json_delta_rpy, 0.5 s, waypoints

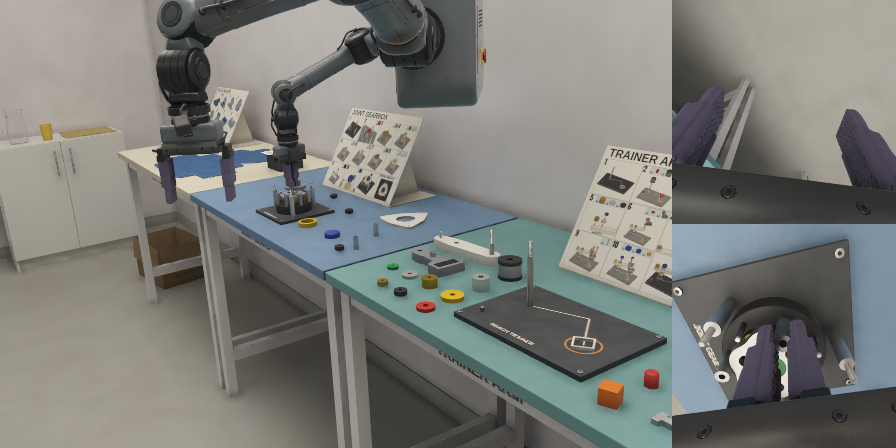R 533 -398 89, 0 0 -100, -74 -68 0, 13. L 349 600 322, 0 0 -100, 99 13 0, 94. Base. Camera -178 1623 601, 26 -92 -30, -97 -25 -7

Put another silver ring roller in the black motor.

{"right": {"position": {"x": 0.1, "y": 0.2, "z": -12.4}, "rotation": {"roll": 0.0, "pitch": -0.1, "yaw": 0.0}, "grip": 0.00}, "left": {"position": {"x": -0.1, "y": -0.1, "z": -0.2}}}
